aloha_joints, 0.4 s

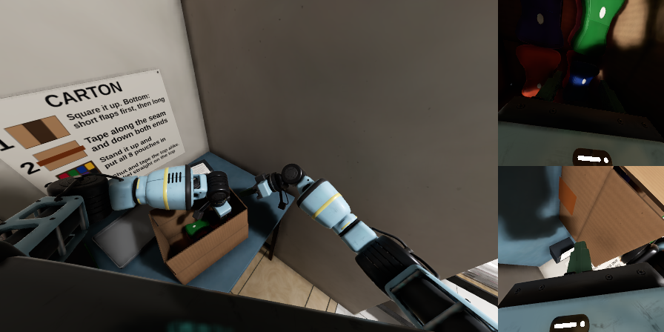R joints 56 7 -51 66 86 -63 -30, 500 94 143, -4 83 -55, -87 24 43, 0. L joints 74 35 -92 98 56 -83 25, 452 195 66, 17 17 -97, 67 71 24, 68. Torso joints 517. Base. Head 9 41. Camera 95 12 649, 74 11 -66, 15 -99 0
[1.298, 0.613, -1.606, 1.716, 0.972, -1.457, 0.428, 0.62, 0.970, 0.119, -0.890, 1.157, 1.506, -1.092, -0.525, 0.00, 0.517, 0.000, 0.000, 0.000, 0.149, 0.721]

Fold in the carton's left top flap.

[1.446, 0.664, -1.493, 1.922, 1.139, -1.677, 0.482, 0.62, 0.969, 0.118, -0.890, 1.153, 1.506, -1.092, -0.527, 0.00, 0.517, 0.000, 0.000, 0.000, 0.152, 0.723]
